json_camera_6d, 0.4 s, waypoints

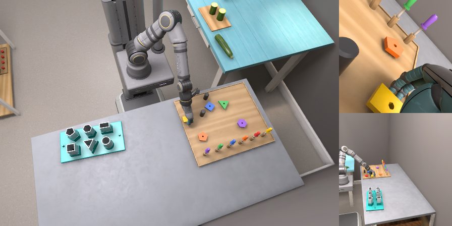R 104 34 1247, -4 41 91, 21 89 -39, 28, tips 13 17 104, 21 57 105, 5 58 105. Base. Camera 1988, 4 -41 -91
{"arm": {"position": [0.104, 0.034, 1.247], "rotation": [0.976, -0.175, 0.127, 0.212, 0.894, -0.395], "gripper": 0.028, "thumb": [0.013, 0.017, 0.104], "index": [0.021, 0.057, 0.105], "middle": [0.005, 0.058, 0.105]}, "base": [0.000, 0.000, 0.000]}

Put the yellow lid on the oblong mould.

{"arm": {"position": [0.074, 0.023, 1.211], "rotation": [0.976, -0.175, 0.128, 0.212, 0.895, -0.393], "gripper": 0.013, "thumb": [0.017, 0.054, 0.089], "index": [0.018, 0.038, 0.098], "middle": [0.004, 0.039, 0.097]}, "base": [0.000, -0.001, 0.000]}
